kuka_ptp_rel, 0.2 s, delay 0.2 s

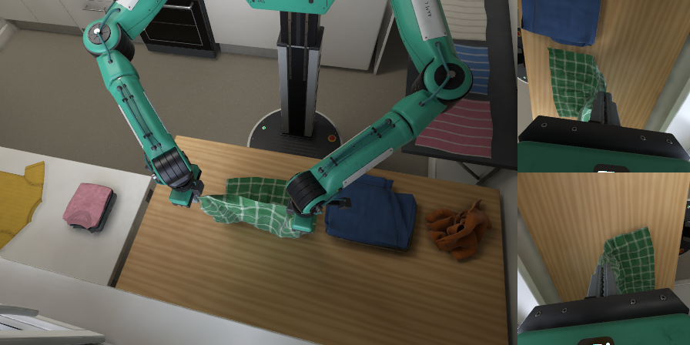R joints 77 25 -95 69 83 -76 -45, 702 -161 1095, 0 0 -100, -100 -1 0, 2. L joints 74 25 -90 69 79 -79 -45, 705 164 1099, 0 0 -100, 100 1 0, 3. Torso joints 923. Base. Camera 981 189 1984, -40 -19 -90, -24 97 -9

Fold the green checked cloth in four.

R: PTP_REL {A1 -1.08, A2 -1.80, A3 0.24, A4 -4.07, A5 -0.06, A6 0.86, A7 -2.18}
R: GRIP(0.0)
L: PTP_REL {A1 -0.81, A2 -1.86, A3 0.17, A4 -4.14, A5 -0.11, A6 0.98, A7 -2.19}
L: GRIP(6.1)
